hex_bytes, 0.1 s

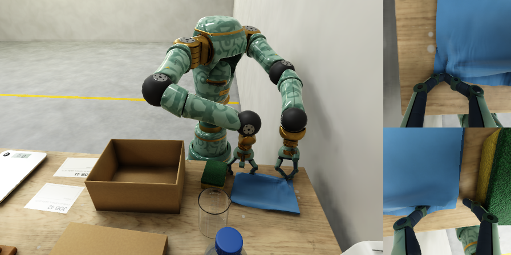R 138 477 465, -1 100 -5, -97 0 23, 43, tips 0 -28 96, 0 26 97. L 266 479 450, -5 93 -36, -98 2 21, 0, tips 0 0 91, 0 -2 94. Camera 490, -1 55 83, 100 2 0

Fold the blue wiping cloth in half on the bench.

80B80E7D88008008007C9800800800800800800800800800800800800FFF800800800800800800
